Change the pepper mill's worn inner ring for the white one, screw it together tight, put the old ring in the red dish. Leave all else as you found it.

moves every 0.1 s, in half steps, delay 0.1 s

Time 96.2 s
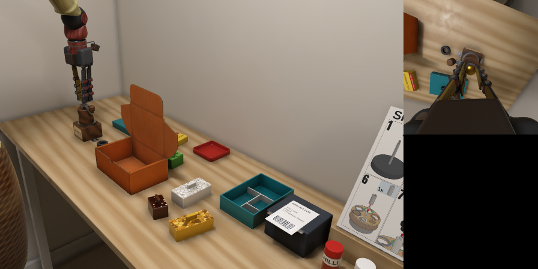C525 R391614572500600500411500546025e373474495

hold
hold
R500498497
R502502496
R502506496
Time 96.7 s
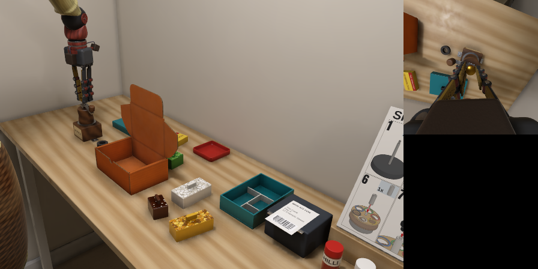C525 R391614572500600500411500546025e373475495

R500508497
R500508497
R500508497
R502506496
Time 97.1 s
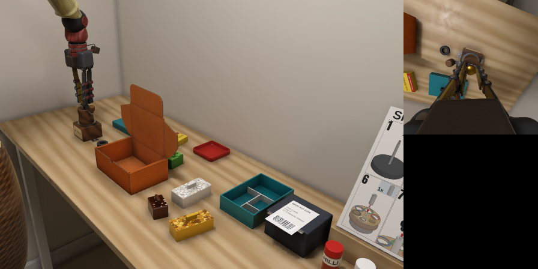C525 R392617572500600500411500546025e373476496

R502502496
hold
hold
hold
R501498494500506500500
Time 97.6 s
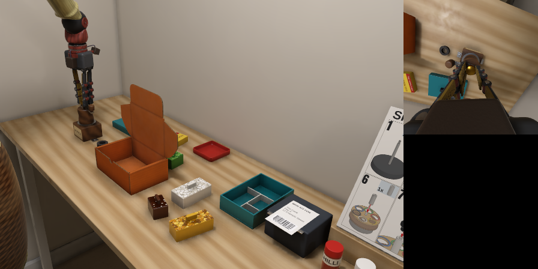C525 R391617572500600500411500546025e373476497

R501498494500542500500
R501500494500582500500
R501500494499604498500
R501498494499608498500
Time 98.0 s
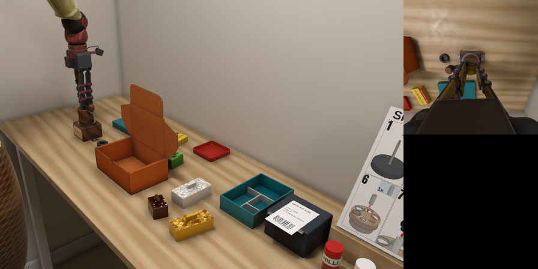C525 R391617572500600500435499576025e373476497

R501498494500608500500
R501500494498608501500
R501500494498608501500
R501500494498608501500
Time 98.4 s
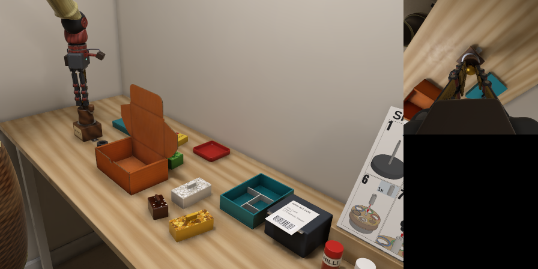C525 R391617572500600501508499600025e373476497

R501500494497608500500
R501498494497608500500
R501500494498608501500
R501500494498608501500
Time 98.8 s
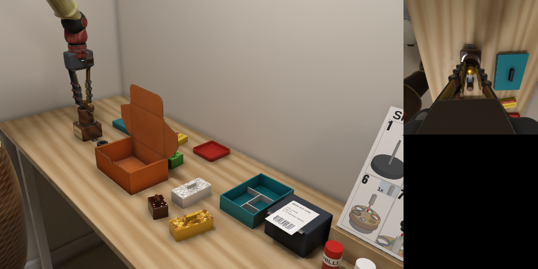C525 R392617572500600500576499565025e373476497

R501498494498608501500
R501498494498608501500
R501498494498608501500
R501498494500608500500
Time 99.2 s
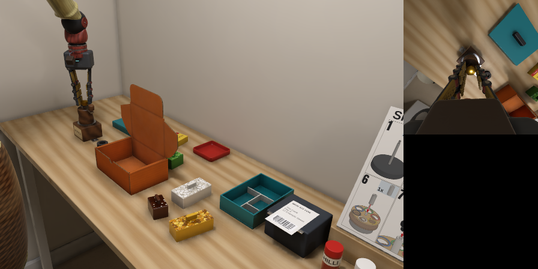C525 R392617572501600500600499492025e373477497

R501500494500608500500
R501500494500606500500
R499498496500606500500
R499498496500608500500
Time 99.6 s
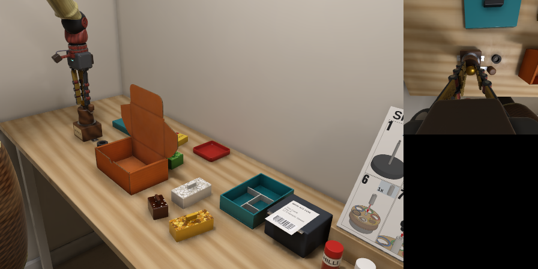C525 R392617572501600500566500425025e373477497

R499498496500608500500
R499498496500608500500
R499498496500608500500
R499498496500608500500
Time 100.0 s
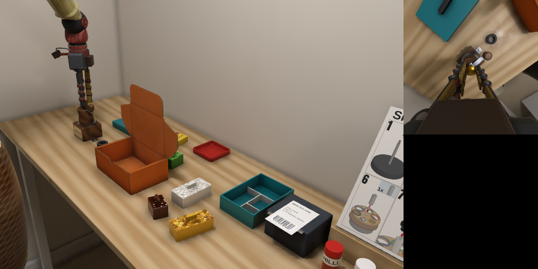C525 R392617572500600500493500400025e373477497

R499498496500606500500
R499498496500606500500
R500498497500608500500
R500500497500608500510
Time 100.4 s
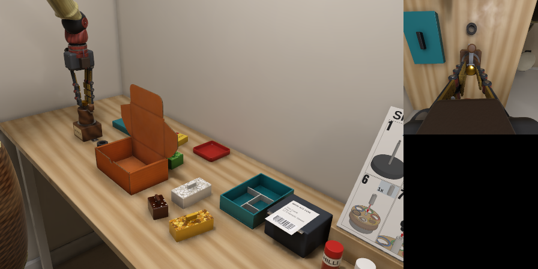C525 R392618572500600500425500434025e373477497

R500500497500608500509
R500500497500600500500
R500500497500564500500
R500500497500524500500
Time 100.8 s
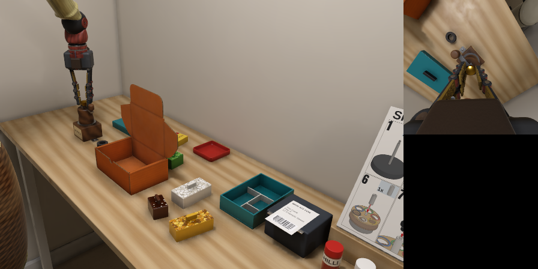C525 R392618572500600500400500501025e373477497

hold
hold
hold
hold
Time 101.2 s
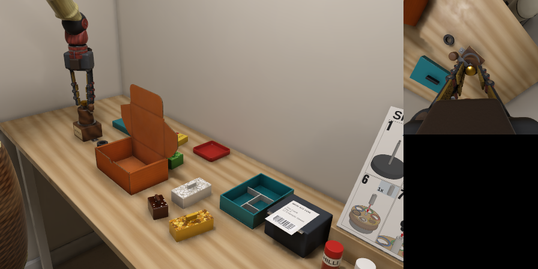C525 R392618572500600500400500505034e373477497

hold
hold
R502496499500454500500
R502496499500408500500
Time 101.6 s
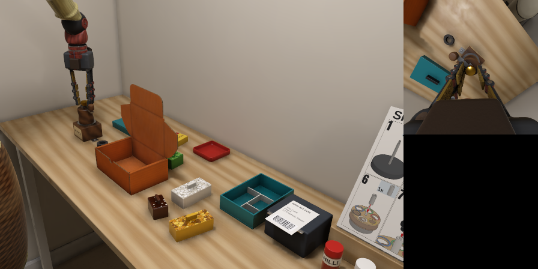C525 R392618572500600500400500502034e373477497

R500496497500386500500
R501496494501386502500
R502494496501386502500
R502494496500386500500
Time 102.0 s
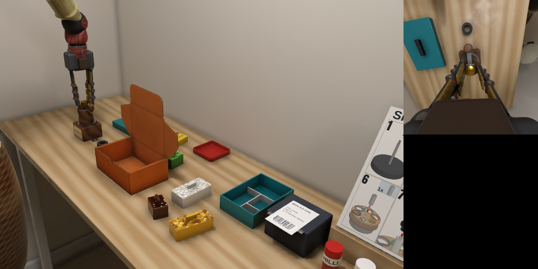C525 R392618572500600500429500429034e373477497

R500496497500386500500
R499498498500386500500
R502496499501386502500
R500496497501384502500
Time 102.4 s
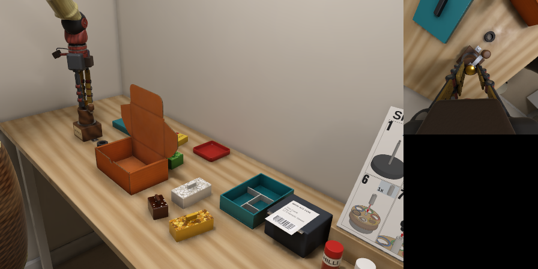C525 R391618572500600500505500400034e373477497

R502496496500384500500
R502496496500386500500
R502494499500386500500
R500496497500386500500
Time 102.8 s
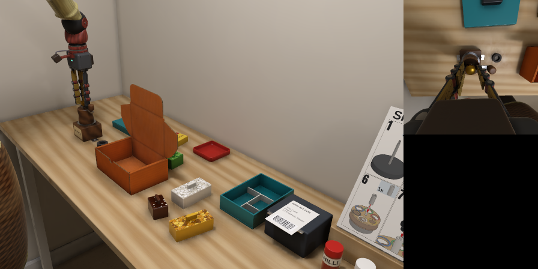C525 R392618572500600500578500437034e373477497

R500496497501386502500
R500496497501386502500
R502496496500386500500
R502496496500386500500
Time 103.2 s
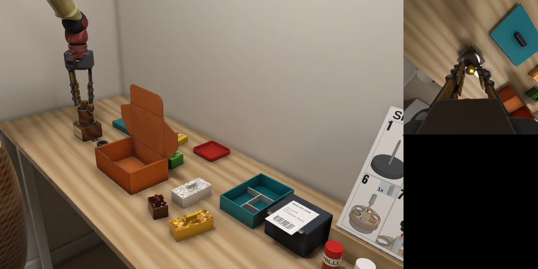C525 R392618572500600500599500515034e373477496

R500496497501386502500
R500496497503386500500
R500496497502386499500
R500496497500384500500
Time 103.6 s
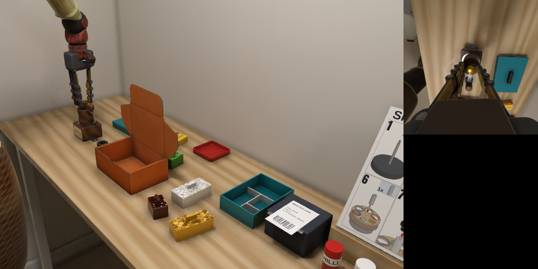C525 R392617572500600500556500583034e373477496

R500496497500384500500
R500498497501386502466
R500496497501386502500
R502496496500394500500
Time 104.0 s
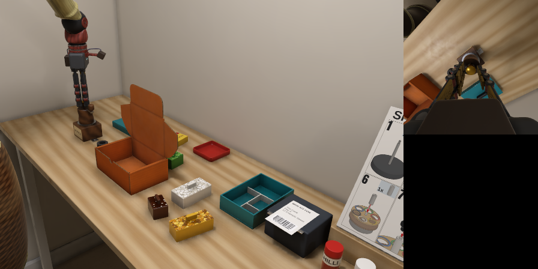C525 R391617572500600500475500597034e373477496

R502496496500432500500
R500496497500474500500
hold
hold
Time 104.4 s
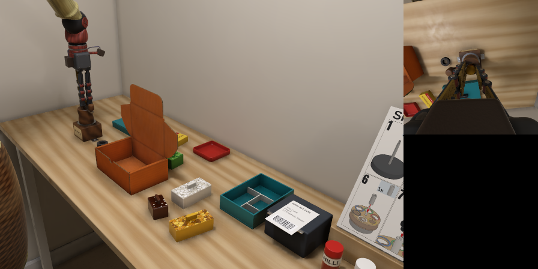C525 R392617572500600500439500579026e373477496

hold
hold
R502496496500546500500
R502496496500592500500
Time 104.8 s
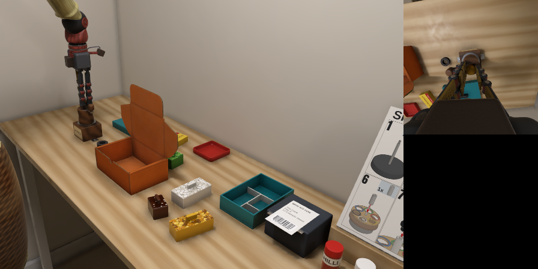C525 R392617572500600500441500581025e373477496

R502496496500614500500
R502496496500614500500
R502496496499614498500
R501496494499614498500
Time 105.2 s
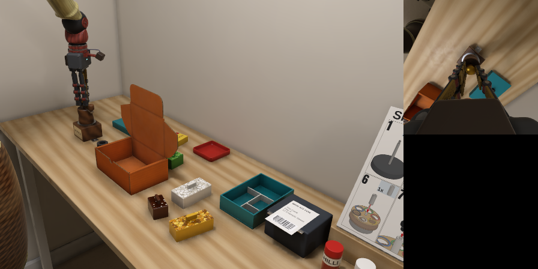C525 R392617572500600500518500598025e373477496

R501496494500614500500
R501498494500616500500
R501496494500616500500
R501496494500614500500
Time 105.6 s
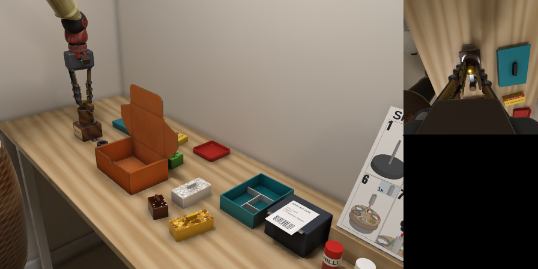C525 R392617572500600500585500552025e373477496

R501496494500614500500
R499496496500614500500
R499496496498614501500
R499496496498614501500
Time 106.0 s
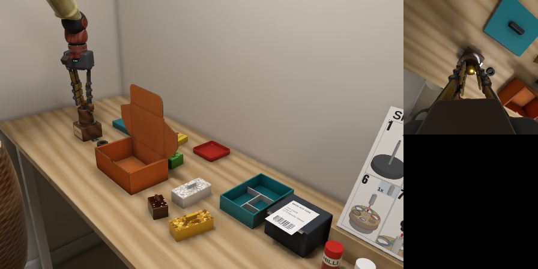C525 R392617572500600500596500472025e373477496

R499496496500616500500
R499496496500616500500
R499496496500614500500
R499496496500614500500
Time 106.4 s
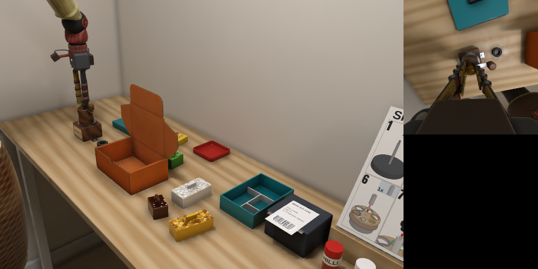C525 R392618572500600500544500410025e373477496

R500496497500614500500
R500496497500614500500
R500496497500616500500
R500496497500616500500
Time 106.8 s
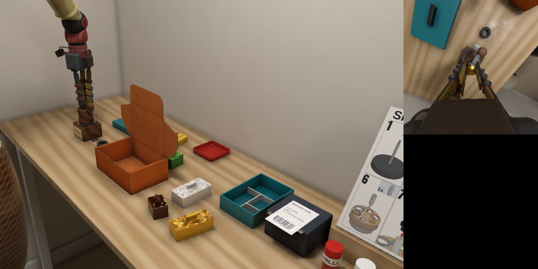C525 R392618572500600500463500407025e373477496

R500496497500614500500
R500496497498614501510
R500496497498614501509
R500498497500608500500
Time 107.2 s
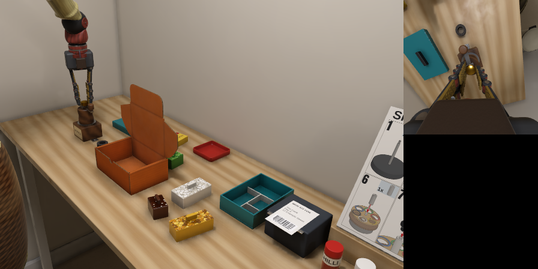C525 R392618572500600500406500465025e373477496

R500498497500568500500
R502496496500526500500
hold
R500496497
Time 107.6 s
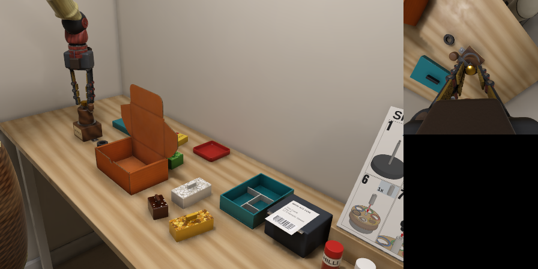C525 R392618572500600500400500506034e373478496

hold
hold
hold
R502496496500454500500
R502496496500408500500
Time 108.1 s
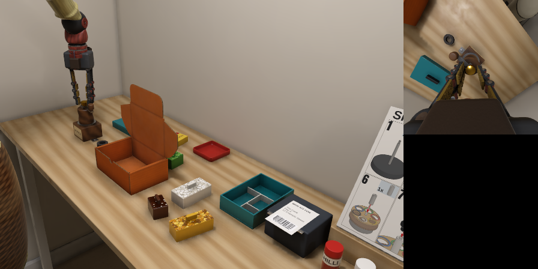C525 R392618572500600500400500502034e373477496

R500496497500386500500
R500496497500386500500
R500496497500386500500
R500496497501386502500
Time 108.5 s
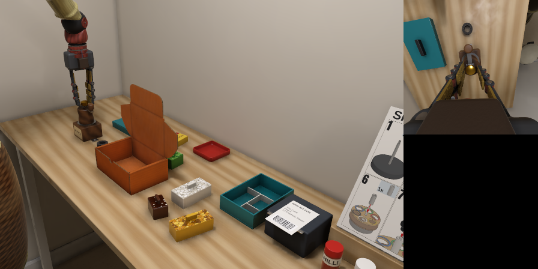C525 R392618572500600500429500429034e373478496

R500496497501386502500
R502496496500386500500
R502496496500384500500
R502496499500384500500
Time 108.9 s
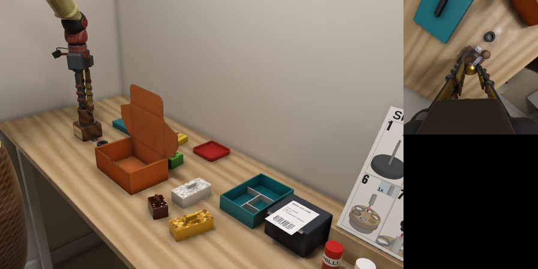C525 R392618572500600500505500400034e373478496

R502496499501386502500
R500498497501386502500
R502498496500386500500
R500496497500386500500
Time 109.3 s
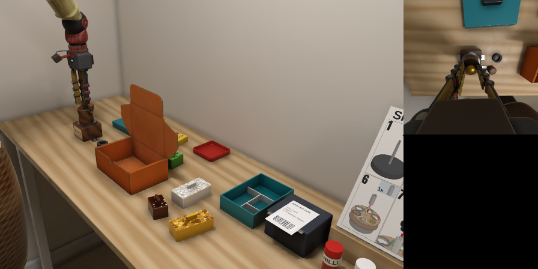C525 R392618572500600500578500437034e373478496

R500496497500386500500
R500496497500386500500
R500496497500386500500
R500496497501386502500
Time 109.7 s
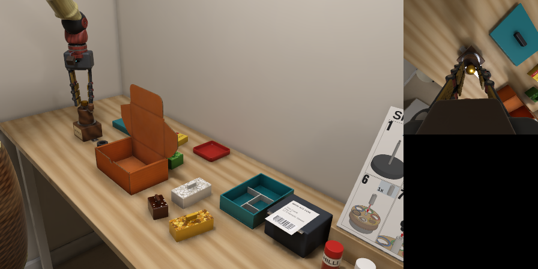C525 R392618572500600500599500515034e373478496

R502496496501386502500
R502496496501386502500
R500496497502384499500
R500498497502384499500
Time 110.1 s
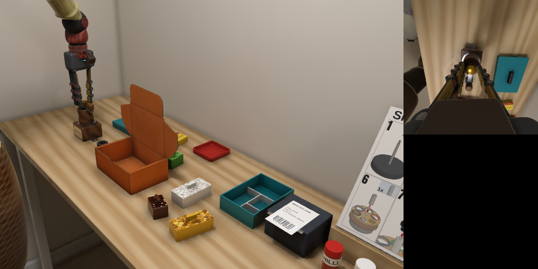C525 R392618572500600500556500583034e373478496

R500496497500386500500
R500496497500386500466
R502496499501386502500
R500496497501394502500
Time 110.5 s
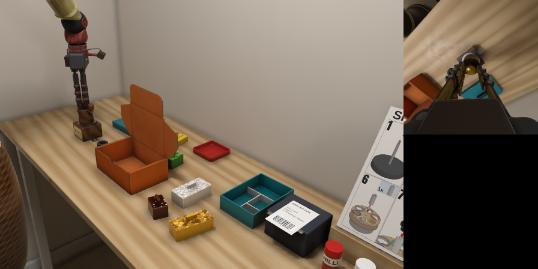C525 R392618572500600500475500597034e373478496

R502496496500432500500
R502496496500474500500
hold
hold
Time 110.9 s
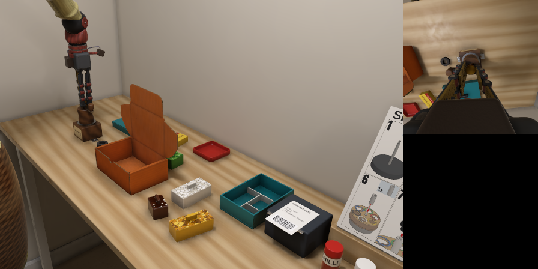C525 R392618572500600500439500579025e373478496

hold
hold
R501498494500546500500
R501498494500592500500
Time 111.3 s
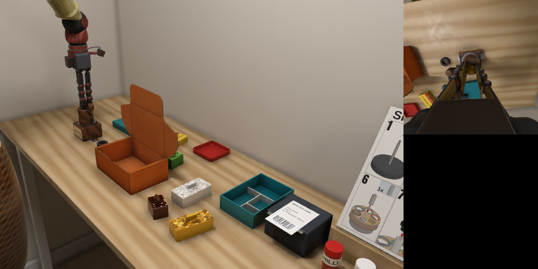C525 R392618572500600500441500581025e373478496

R501498494499614498500
R501498494499616498500
R501498494500616500500
R501498494498614501500
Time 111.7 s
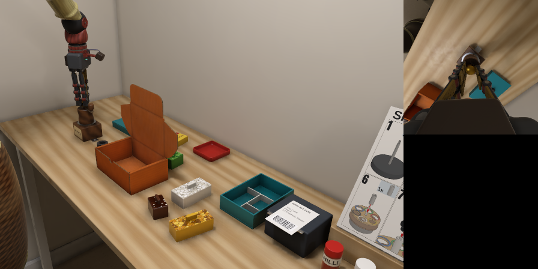C525 R392618572500600501518499598025e373478496

R501498494498614501500
R501498494498616501500
R499498496498616501500
R499498496498614501500
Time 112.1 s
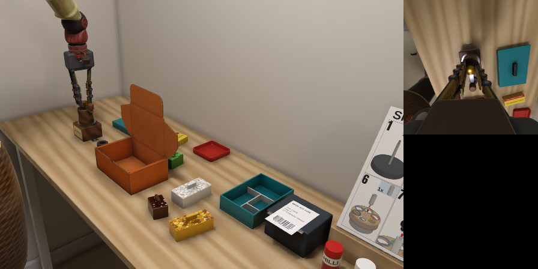C525 R392618572500600501585499552025e373478496

R499498496498614501500
R499498496498614501500
R499498496498616501500
R499498496498616501500
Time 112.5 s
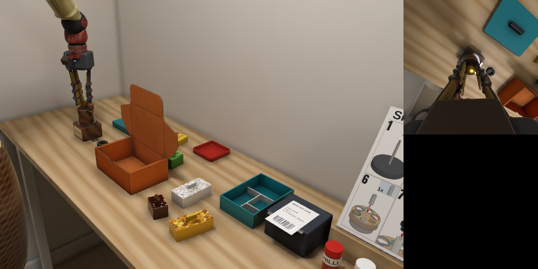C525 R392618572501600500596499472025e373478496

R499498496500614500500
R500496497500614500500
R500498497500614500500
R500498497500614500500
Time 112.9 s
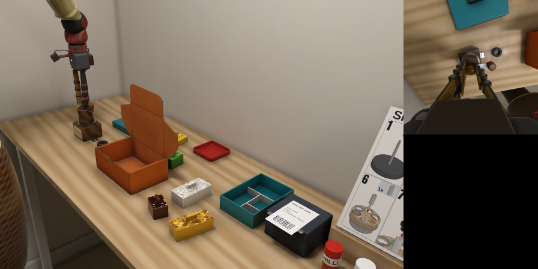C525 R392618572500600500544500410025e373478496

R500498497500614500500
R500498497500616500500
R500498497500616500500
R500496497500614500500
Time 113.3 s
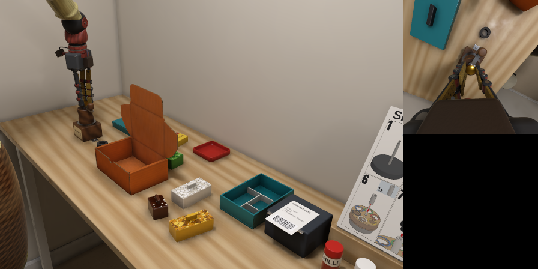C525 R392618572500600500463500407025e373478496

R500498497500614500500
R500498497500614500510
R500498497500614500509
R500498497500608500500
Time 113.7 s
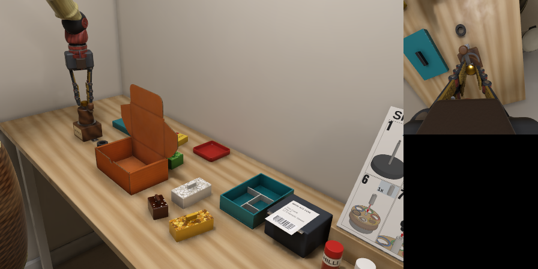C525 R392618572500600500406500465025e373478496

R502498496500570500500
R502496496
hold
hold
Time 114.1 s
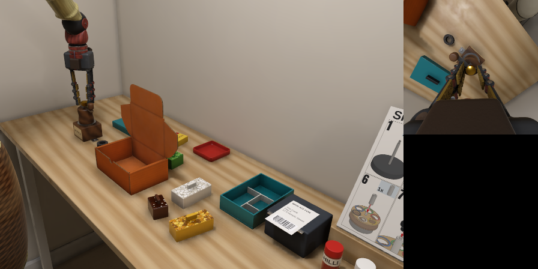C525 R392618572500600500400500506034e373478496

R500496497500500500500
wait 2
R500496497500454500500
R500496497500406500500
R500496497500386500500
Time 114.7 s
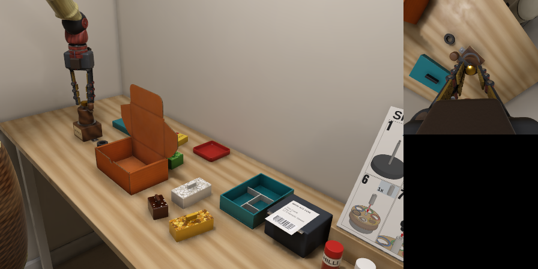C525 R392618572500600500400500494034e373478496

R500496497501386502500
R502496496501386502500
R502496496500386500500
R502496496500386500500
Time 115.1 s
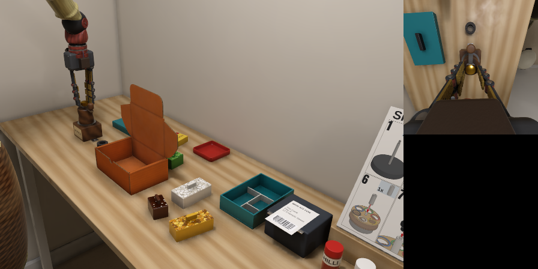C525 R392618572500600500437500422034e373478496

R500498497501386502500
R500498497501386502500
R500496497500384500500
R500494497500384500500
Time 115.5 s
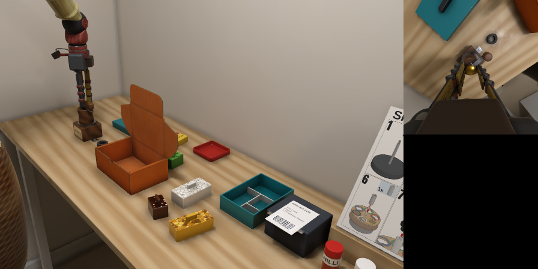C525 R392618572500600500515500401034e373478496

R500496497500386500500
R502498496501386502500
R500496497501386502500
R502496499500386500500
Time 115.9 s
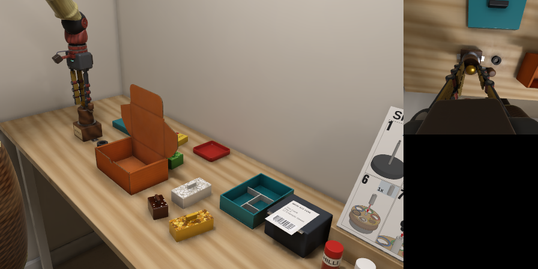C525 R391618572500600500584500445034e373478496

R502496499502386499500
R500498497500386500500
R502496496500386500500
R502496496501386502500
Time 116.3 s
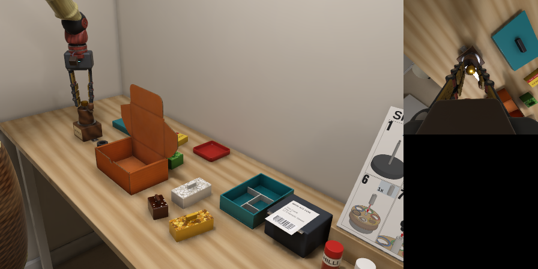C525 R392618572500600500597500525034e373478496

R500496497501386502500
R500496497500386500500
R500496497502384499466
R500496497501384502500
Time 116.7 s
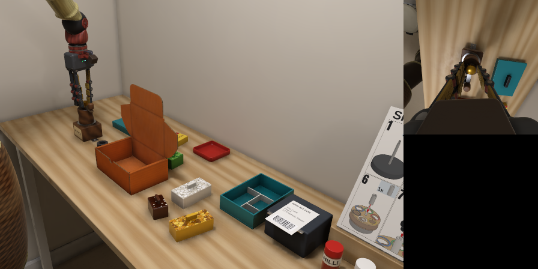C525 R392618572500600500547500588034e373478496

R500496497501394502500
R502496496500432500500
R502496496
R500496497
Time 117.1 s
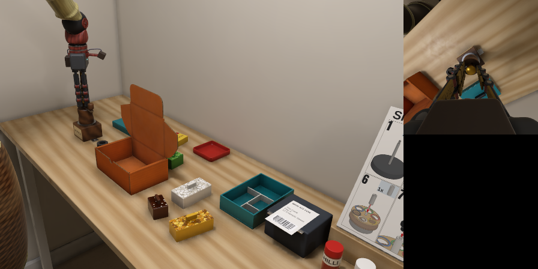C525 R392618572500600500478500598029e373478496

hold
hold
hold
R501496494500544500500
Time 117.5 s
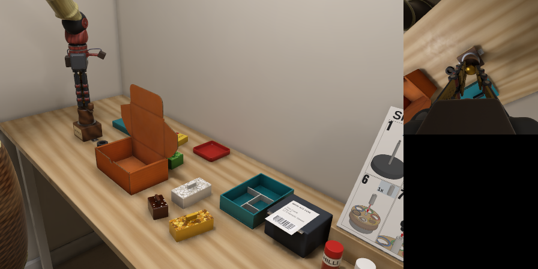C525 R392618572500600500476500597025e373478496

R501496494500588500500
R501496494500608500500
R499496496500610500500
R499496496500610500500
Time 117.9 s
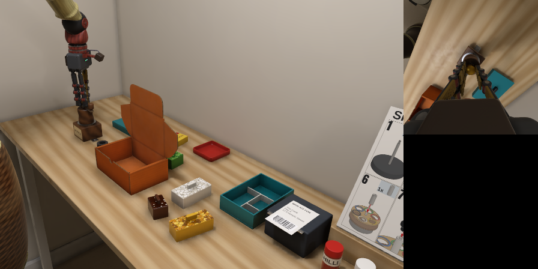C525 R392618572500600500525500597025e373478496

R499496496500610500500
R499496496500610500500
R499496496500610500500
R499496496500610500500
